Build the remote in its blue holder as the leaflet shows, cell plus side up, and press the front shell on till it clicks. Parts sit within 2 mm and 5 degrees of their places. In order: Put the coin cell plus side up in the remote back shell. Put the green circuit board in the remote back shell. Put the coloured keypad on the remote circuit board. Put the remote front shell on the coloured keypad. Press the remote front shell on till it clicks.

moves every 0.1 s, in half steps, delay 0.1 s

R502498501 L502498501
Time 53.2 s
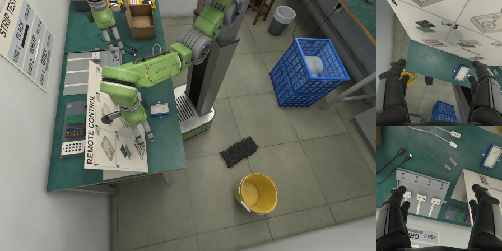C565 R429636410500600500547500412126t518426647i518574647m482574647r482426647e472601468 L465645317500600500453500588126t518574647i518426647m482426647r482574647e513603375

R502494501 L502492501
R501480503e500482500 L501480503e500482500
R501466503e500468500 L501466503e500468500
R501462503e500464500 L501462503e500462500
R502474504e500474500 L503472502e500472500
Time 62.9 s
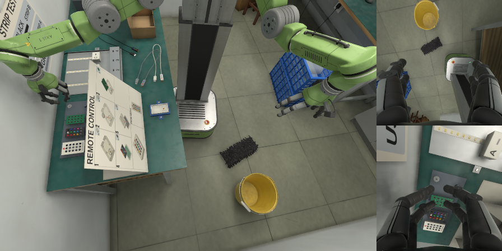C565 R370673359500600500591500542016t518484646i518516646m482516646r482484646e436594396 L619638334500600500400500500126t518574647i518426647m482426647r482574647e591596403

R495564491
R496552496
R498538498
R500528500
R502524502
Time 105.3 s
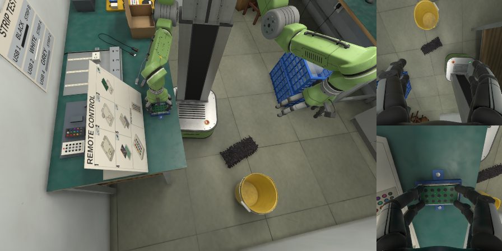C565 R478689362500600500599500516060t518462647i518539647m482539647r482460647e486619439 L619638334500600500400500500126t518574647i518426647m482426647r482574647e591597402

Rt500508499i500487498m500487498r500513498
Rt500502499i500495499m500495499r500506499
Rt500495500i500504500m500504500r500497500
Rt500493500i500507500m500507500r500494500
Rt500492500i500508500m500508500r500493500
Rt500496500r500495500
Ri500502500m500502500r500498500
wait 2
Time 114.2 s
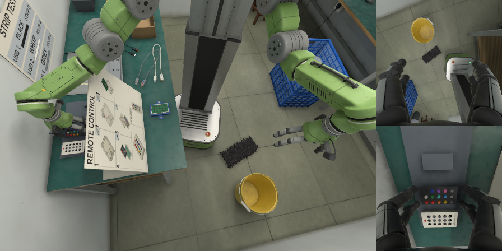C565 R382690327500600500599500516085t518449646i518551647m482551647r482449647e440600371 L610638301500600500401500514126t518574647i518426647m482426647r482574647e591597373

R502498502i500488500m500489500r500512500
Rt500497500i500499500m500499500r500501500
Rt500503499i500491499m500491499r500509499
Rt500508499i500485498m500486498r500514498
Rt500512499i500483498m500483498r500517498
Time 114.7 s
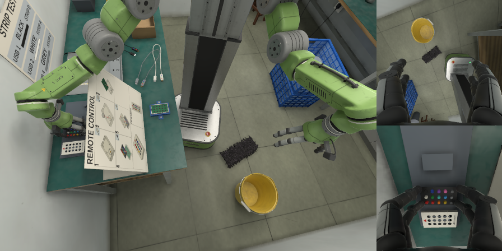C565 R382690327500600500599500516063t518460646i518540646m482539646r482460646e440600371 L610638301500600500401500514126t518574647i518426647m482426647r482574647e591597373

Rm500486498
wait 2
R502486502
R502472502
R500456502
R502450502502500500500
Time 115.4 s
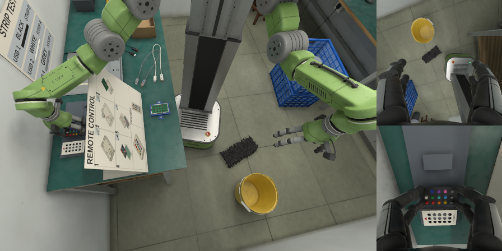C565 R382687327500600499599500516060t518462646i518539646m482539646r482460647e441601372 L610638301500600500401500514126t518574647i518426647m482426647r482574647e591597373

R502456502
R502470502
R502484502
hold
hold
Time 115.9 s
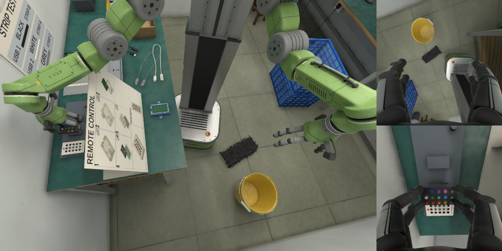C565 R382679328500600500599500516060t518462646i518539647m482539646r482460647e443601373 L610638301500600500401500514126t518574647i518426647m482426647r482574647e591597373

hold
R508464490
R517428479
R523402471498500500500
R527398471
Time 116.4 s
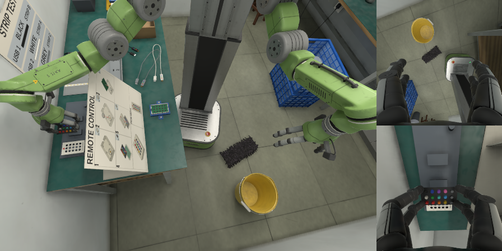C565 R383672325500600500599500516060t518462646i518539647m482539646r482460647e444601373 L609638301500600500401500514126t518574647i518426647m482426647r482574647e591597373

R529392469
R531394469
R535396467
R541398467
R547400467502498498500
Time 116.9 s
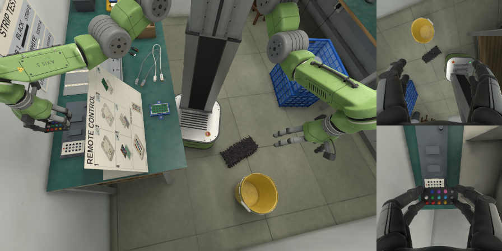C565 R391646317499600499599501516060t518462646i518539647m482539646r482460647e447595369 L610638301500600500401500514126t518574647i518426647m482426647r482574647e591597373

R555404466
R565412466
R573420466
R585432467
R595446469
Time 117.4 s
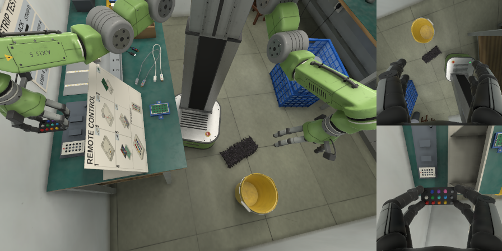C565 R405623308500600500599500516060t518462646i518538647m482539646r482460647e453584365 L610638301500600500401500514126t518574647i518426647m482426647r482574647e591597373

R603464473
R607478475
R611496481
R612512487
R610528497
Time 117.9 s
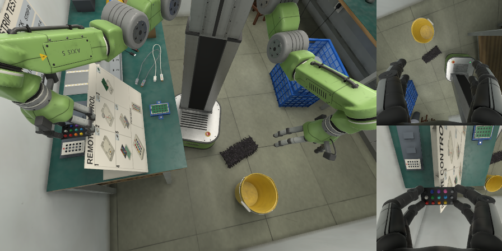C565 R431615301499600500599501517060t518462646i518538647m482539646r482460647e465580364 L610638301500600500401500514126t518574647i518426647m482426647r482574647e591597373

R606538505
R597550519
R587558531500498498500
R575566548
R566568560
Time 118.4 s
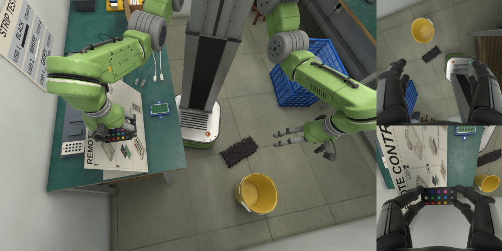C565 R457625303500600500599501517060t518462646i518538647m482539646r482460647e478591372 L610638301500600500401500514126t518574647i518426647m482426647r482574647e591597373

R552570570
R542568577
R535568583
R529566587
R527564589
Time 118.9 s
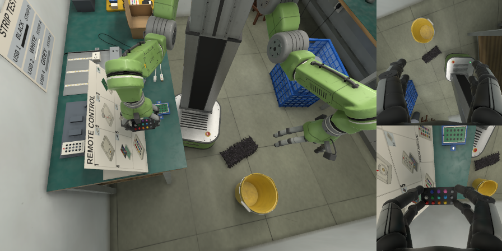C565 R470643321500600499598500517060t518462646i518538647m482539646r482460647e485607392 L610638301500600500401500514126t518574647i518426647m482426647r482574647e591597373

R525562591
R523560593
R521558591
R519554583
R516546572
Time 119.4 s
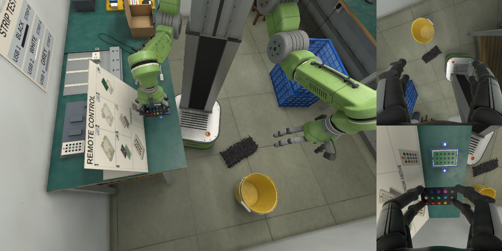C565 R476659344500600499598500517060t518462647i518538647m482539646r482460647e490616418 L610638301500600500401500514126t518574647i518426647m482426647r482574647e591597372

R512532554
R507520536
R503510518
hold
hold
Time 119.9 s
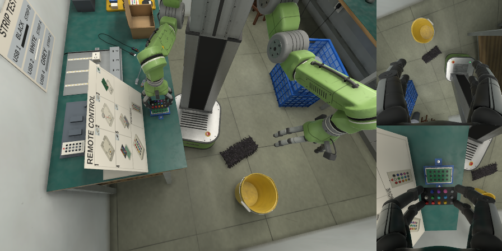C565 R479667356500600500598500517060t518462647i518538647m482539646r482460647e493616431 L610638301500600500401500514126t518574647i518426647m482426647r482574647e591597372

hold
hold
hold
R498500502
hold
hold
R500500500
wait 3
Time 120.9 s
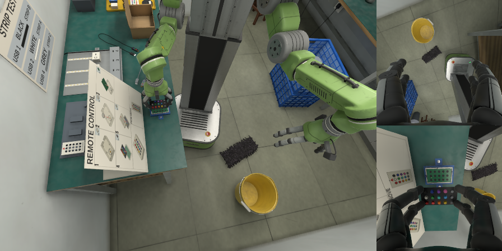C565 R479667356500600500598500517060t518462647i518538647m482539646r482460647e493616431 L610638301500600500401500514126t518574647i518426647m482426647r482574647e591597372

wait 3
R498530516
R497560528
R495574534
R495566530
R497556522
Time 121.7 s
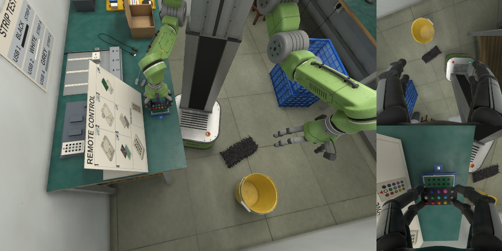C565 R478679361500600500598500517060t518462647i518538647m482539646r482460647e494616435 L610638301500600500401500514126t518574647i518426647m482426647r482574647e591597372

R498546512
R498534504
R500526502
R500516502
hold
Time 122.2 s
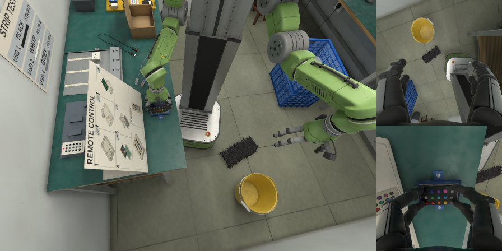C565 R478689363500600500598500517060t518462647i518538647m482539646r482460647e495617437 L610638301500600500401500514126t518574647i518426647m482426647r482574647e591597372

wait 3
Rt500507499i500488498m500488498r500513498
Rt500501500i500496500m500496500r500506500
Rt500495500i500504500m500504500r500497500
Rt500493500i500507500m500507500r500494500
Rt500492500i500508500m500508500r500493500
Rt500496500r500495500
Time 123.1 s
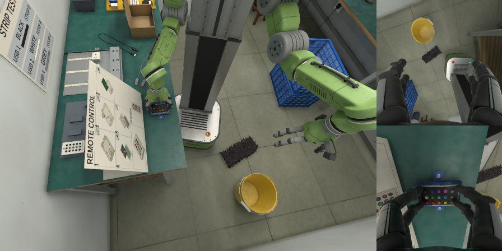C565 R478689363500600500598500517066t518458647i518541647m482541647r482458647e495617437 L610638301500600500401500514126t518574647i518426647m482426647r482574647e591597372

R500500502500498500500i500502500m500502500r500498500
hold
hold
hold
R500462496t500494500i500506500m500505500r500495500
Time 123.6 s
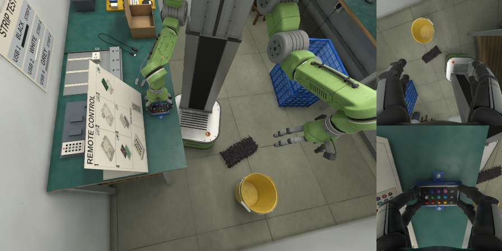C565 R478689363500600500598500518075t518454647i518546647m482546647r482454647e495617437 L610638301500600500401500514126t518574647i518426647m482426647r482574647e591597372

R498426488t500489500i500511500m500511500r500489500
R495410462500502502500t500488500i500512500m500512500r500488500
R492416438
R490420418
R487426410
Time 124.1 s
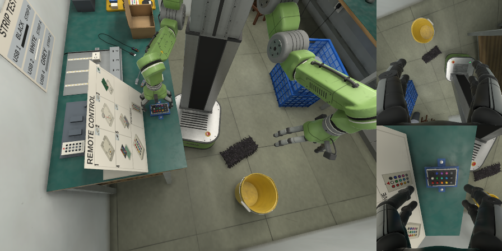C565 R477671354499600500598501517100t518442647i518558647m482558647r482442647e493617431 L610638301500600500401500514126t518574647i518426647m482426647r482574647e591597372

R487428408500502498500
R485426410
R483426414500502500500
R482424419
R480424419
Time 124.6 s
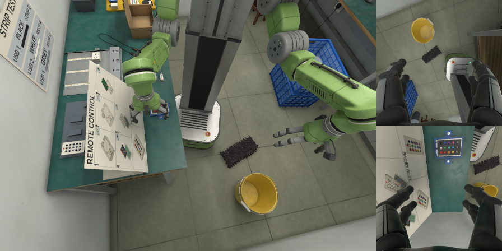C565 R473653330500600500599500516101t518441647i518558647m482558647r482442647e488615405 L610638301500600500401500514126t518574647i518426647m482426647r482574647e591597372

R474422421500502500500
R468422423
R462420427
R452422433498502500500
R440424444
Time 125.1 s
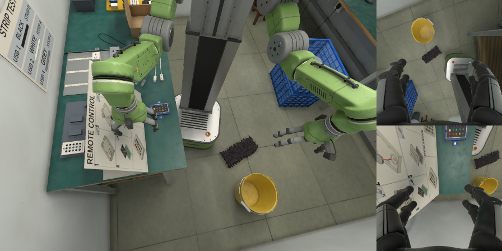C565 R465633310500600501599500515101t518441647i518558647m482558647r482442647e482600381 L610638301500600500401500514126t518574647i518426647m482426647r482574647e591597373

R427430456
R413438469
R401448485498502502500
R394460499
R390474513
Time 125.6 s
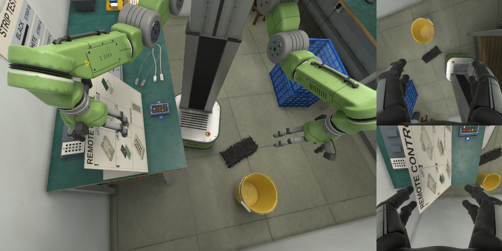C565 R444617301500600500599500514101t518441647i518558647m482558647r482442647e473583368 L610638301500600500401500514126t518574647i518426647m482426647r482574647e591597373

R389486523
R389498531500502502500
R391508535
R395522539
R401534541498502502500
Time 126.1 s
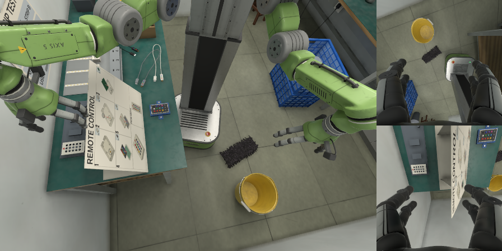C565 R415616307500600500599500513101t518441647i518558647m482558647r482442647e459579365 L610638301500600500401500514126t518574647i518426647m482426647r482574647e591597373

R409550543
R419564544500502502500
R431578546500502502500
R441588546
R451594545
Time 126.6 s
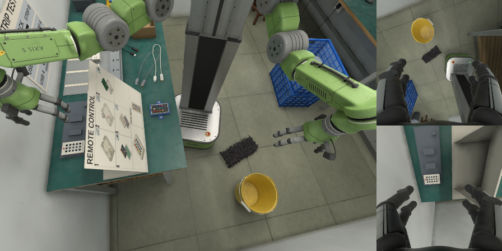C565 R393631317501600500599499511101t518441647i518558647m482558647r482442647e448586368 L610638301500600500401500514126t518574647i518426647m482426647r482574647e591597373

R459596545498502502500
R463598545
R467600543
R473592541500502502500
R479580535
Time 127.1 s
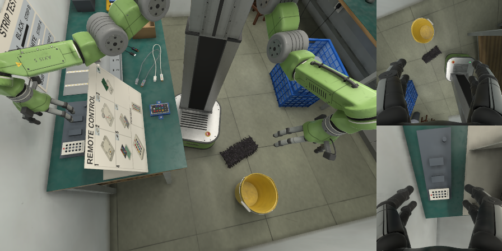C565 R382656328501600500599499510101t518441647i518558647m482558647r482442647e444597374 L610638301500600500401500514126t518574647i518426647m482426647r482574647e591597373

R487558526
R493538518
R498518510
hold
Re502462500
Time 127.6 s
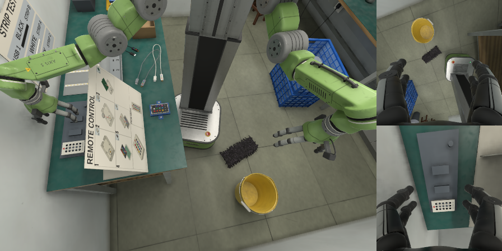C565 R379668333500600500600500510101t518441647i518558647m482558647r482442647e443600376 L610638301500600500401500514126t518574647i518426647m482426647r482574647e591597373

hold
Re500462500
Re500462500
R504498502
hold
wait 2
